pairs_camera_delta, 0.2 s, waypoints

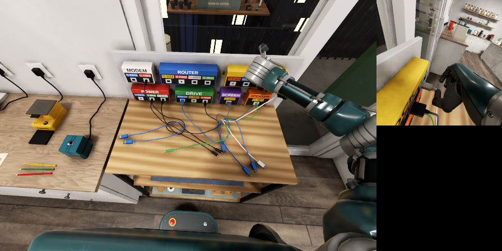R 373 -146 646, 25 19 95, 97 3 -26, 10, tips 18 29 107, 17 65 108, 6 44 74, -10 40 66, -21 39 60. Base. Head 3 57. Camera 665, 0 -54 -84

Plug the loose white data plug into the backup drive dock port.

position x=-6 y=+26 z=-40 rotation rx=-0.2 ry=-0.5 rz=-0.8 grip=+1 thumb thumb_x=+0 thumb_y=+0 thumb_z=+0 index index_x=+0 index_y=+0 index_z=+0 middle middle_x=+0 middle_y=+0 middle_z=+0 ring ring_x=+0 ring_y=+0 ring_z=-1 little little_x=+0 little_y=+0 little_z=+0 | base forward=+0 left=+0 turn_left=+0.0 | head pan=-0.1 tilt=+0.0
